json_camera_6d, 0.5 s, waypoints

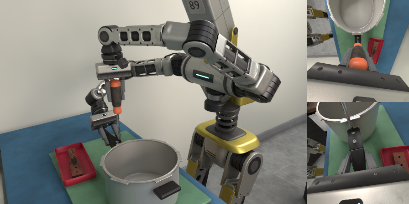R -162 154 1004, 43 83 -35, -84 22 -50, 40. L -130 -17 875, 3 94 35, -95 14 -28, 35. Base. Camera 611, -3 -94 -35
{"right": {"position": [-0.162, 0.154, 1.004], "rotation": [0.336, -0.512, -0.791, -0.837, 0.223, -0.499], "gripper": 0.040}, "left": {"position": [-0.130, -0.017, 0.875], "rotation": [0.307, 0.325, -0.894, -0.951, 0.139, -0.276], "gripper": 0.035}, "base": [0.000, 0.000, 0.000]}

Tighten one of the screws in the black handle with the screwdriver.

{"right": {"position": [-0.162, 0.154, 1.003], "rotation": [0.340, -0.503, -0.795, -0.839, 0.221, -0.498], "gripper": 0.030}, "left": {"position": [-0.129, -0.010, 0.878], "rotation": [0.406, 0.307, -0.861, -0.913, 0.172, -0.369], "gripper": 0.025}, "base": [0.000, 0.000, 0.000]}
